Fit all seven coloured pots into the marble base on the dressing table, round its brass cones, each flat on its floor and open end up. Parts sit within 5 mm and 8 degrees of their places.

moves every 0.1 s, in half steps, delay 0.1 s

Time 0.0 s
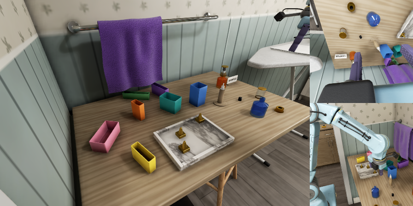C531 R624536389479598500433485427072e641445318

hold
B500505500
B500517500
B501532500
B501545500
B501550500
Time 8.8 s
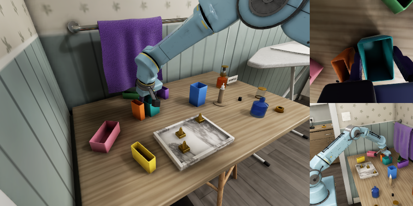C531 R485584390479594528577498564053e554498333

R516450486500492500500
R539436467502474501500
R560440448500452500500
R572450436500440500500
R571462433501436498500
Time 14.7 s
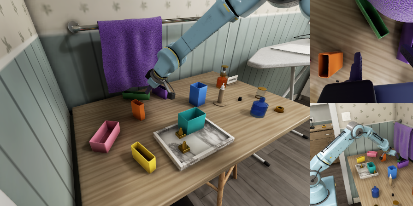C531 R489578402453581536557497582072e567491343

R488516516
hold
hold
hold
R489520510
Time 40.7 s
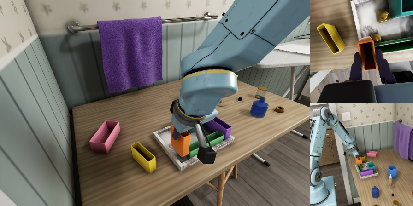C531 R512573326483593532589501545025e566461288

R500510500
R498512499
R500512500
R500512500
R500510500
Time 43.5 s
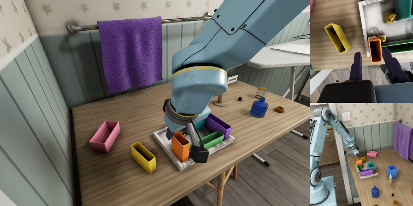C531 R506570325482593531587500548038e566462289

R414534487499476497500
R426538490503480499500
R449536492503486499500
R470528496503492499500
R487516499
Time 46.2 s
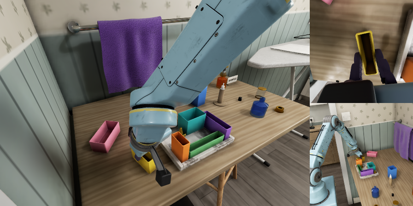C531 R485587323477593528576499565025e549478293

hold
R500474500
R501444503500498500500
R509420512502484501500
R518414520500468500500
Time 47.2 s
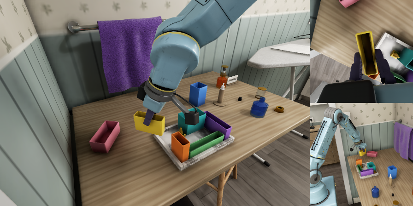C531 R495562333467594513532498595025e574463315

R535482538500444500500
R539486540498442499500
R543490545498438499500
R546498547500438500500
R543514545499446502500
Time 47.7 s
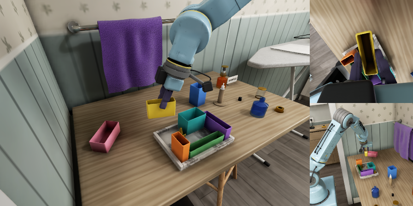C531 R505559343467594495482499598025e588465333

R535530535499456502500
R520538521500474500500
R510536511500488500500
R503524502
hold
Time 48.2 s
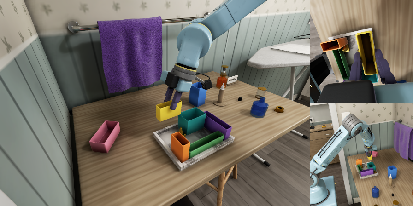C531 R511568349469594485455500590025e595475348

hold
R500498500
hold
R502504501
R501510503499500497500
R501512503
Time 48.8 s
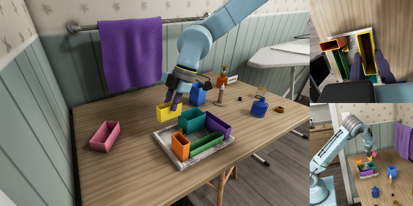C531 R511568349469594485456500590025e595475348

R500510500
R502510501
R500512500
R500512500
R500512500
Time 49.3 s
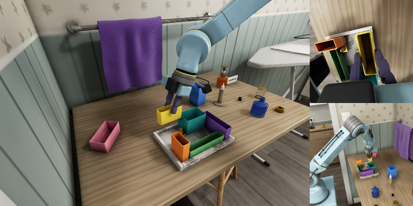C531 R512571350470594485456501590025e594477349

R500512500
R500510500
R500510500
R500510500
R500512500
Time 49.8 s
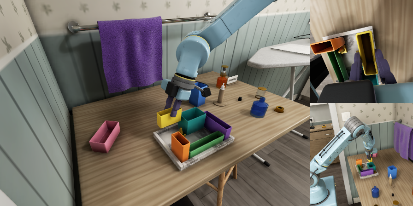C531 R512574350470594485456500590025e593478350

R502512501
R500512500
R500510500
R500510500
R500512500
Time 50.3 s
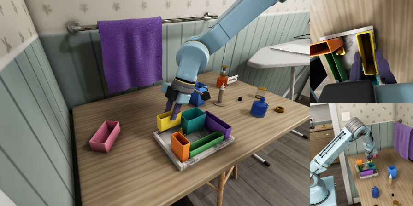C531 R512577350470594485456500590025e592479351

R501512498
R501510498
R500510500
R499510502
R500512500
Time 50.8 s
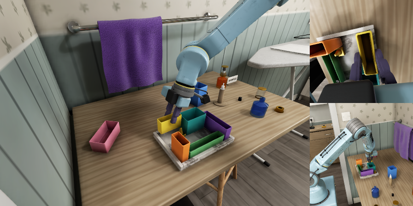C531 R512580350471594485455500590025e591481352

R500512500
R500512500
R500510500
R500510500
R500510500
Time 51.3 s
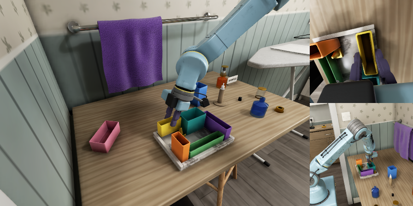C531 R512584350471594485456500590025e589483352

R500510500
R500510500
hold
hold
R501500498499500502510
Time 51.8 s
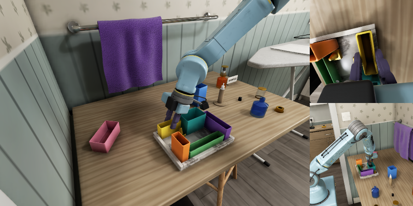C531 R512586350471594485456500590025e588484353

R502500497499500502507
hold
hold
hold
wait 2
R494474499
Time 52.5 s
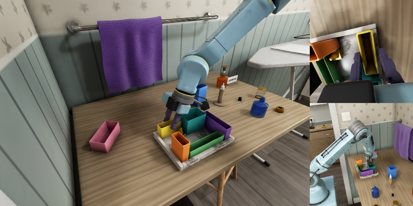C531 R512586349470594484456501590032e589484353

R486448496500502500483
R460438489503510499500
R431452483507520497500e452478452
R401474477508530498500
R386494475508538498500
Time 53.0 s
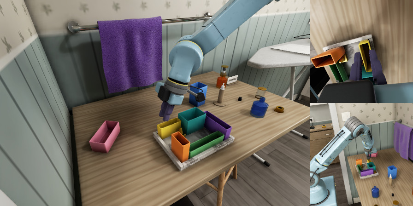C531 R503575347469595489463499593015e585479346

R379508475505542499500
R377514474503546499500
R380518474500546500500
R383518473497542501500
R395518476496534500500
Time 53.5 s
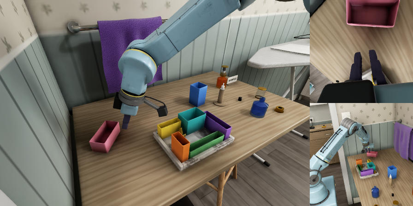C531 R468576340469595506505495600015e553490325

R413520482496526500500
R437522487497518501500
R459522491499512502500
R480512495
hold
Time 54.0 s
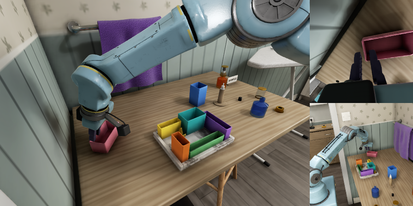C531 R450581335470595509523498597015e541505318

hold
hold
hold
R500514500
R502528501
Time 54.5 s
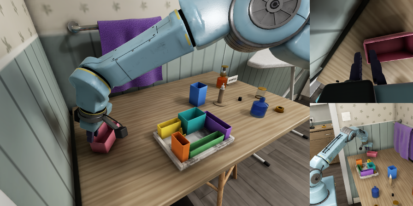C531 R450582335470595509523498597015e541505318

R502540501498500499500
R502540501
R501526505
R502510508
hold
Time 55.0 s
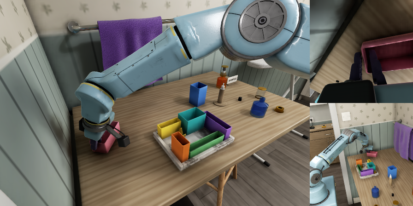C531 R450590336470595509523499597015e540509319

hold
R500500500500500500485
hold
hold
hold
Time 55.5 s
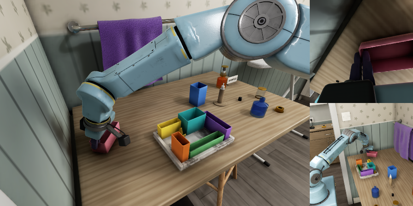C531 R450590337470595509523498597002e540509319

hold
hold
hold
hold
R503474499
R509448501500502500500
